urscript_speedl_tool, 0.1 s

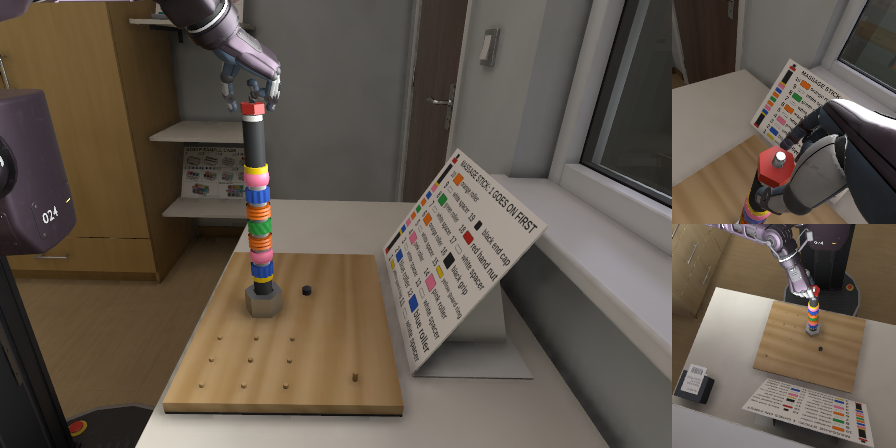R -121 84 605, -17 91 38, 93 1 38, 27, tips 13 12 104, 12 67 105, 6 36 62, -8 34 55, -18 34 49. Base. Camera 472, 1 41 91, 100 -2 0

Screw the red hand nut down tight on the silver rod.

speedl(in_tool([0.002, 0.005, 0.001, 0.88, 0.00, -1.85]), a=5)
rq_move(173)
set_thumb([0.005, 0.025, 0.000])
set_index([0.000, -0.025, 0.000])
set_middle([0.000, 0.000, 0.000])
set_ring([0.000, 0.000, 0.000])
set_little([0.000, 0.000, 0.000])
set_base([0.000, 0.000, 0.00])
